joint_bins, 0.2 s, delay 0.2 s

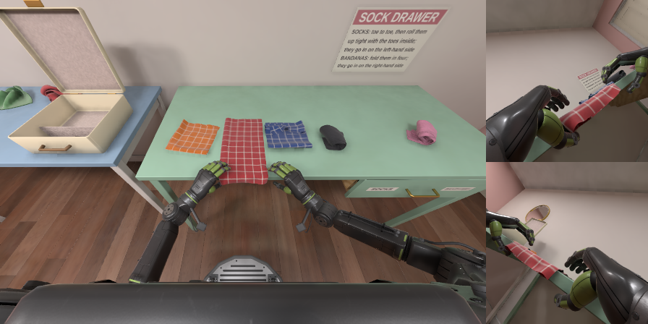R joints 18 53 -64 98 52 37 -8, 448 -123 176, 65 60 -47, 35 31 88, 59, tips 15 10 124, 21 84 125, 4 84 125, -13 84 122, -28 87 110. L joints -10 12 -9 100 121 -32 -109, 451 72 179, 67 -58 -47, -34 32 -89, 58, tips 15 -10 124, 21 -83 125, 4 -84 125, -13 -84 122, -28 -86 109. Torso joints 397. Base. Head 0 52. Camera 95 -1 721, 62 0 -79, 0 -100 0

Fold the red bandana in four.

128 128 128 128 128 128 128 157 128 128 128 128 128 128 128 128 128 128 128 128 128 128 128 128 135 122 135 121 138 139 134 128 126 128 128 130 128 128 130 128 128 128 128 128 128 128 128 128 128 128 128 128
